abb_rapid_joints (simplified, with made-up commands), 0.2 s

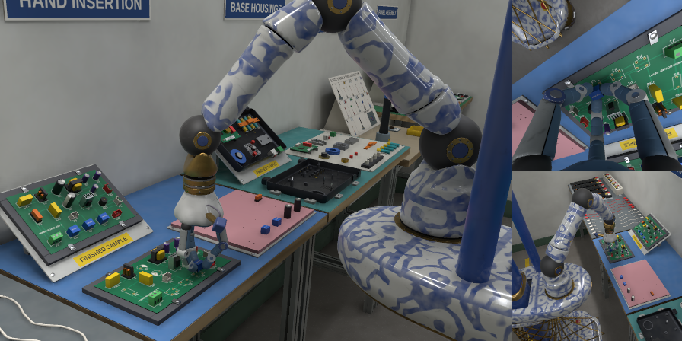R joints -38 40 9 103 -9 37 13, 389 328 25, 0 0 -100, 77 63 0, 15, tips 0 -15 147, 13 8 146, -14 8 146. Torso joints 510. Base. Camera -248 958 510, 60 -74 -31, -77 -64 5
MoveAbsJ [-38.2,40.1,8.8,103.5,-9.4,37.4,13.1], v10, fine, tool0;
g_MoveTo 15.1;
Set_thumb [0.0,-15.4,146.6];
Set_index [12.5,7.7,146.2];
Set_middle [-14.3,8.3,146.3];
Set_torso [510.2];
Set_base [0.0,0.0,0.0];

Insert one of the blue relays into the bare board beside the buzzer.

MoveAbsJ [-38.2,40.7,8.7,103.7,-9.7,36.7,12.8], v20, fine, tool0;
g_MoveTo 0.0;
Set_thumb [0.0,-11.9,145.5];
Set_index [9.6,6.2,145.0];
Set_middle [-9.6,4.7,144.6];
Set_base [0.0,0.1,0.0];
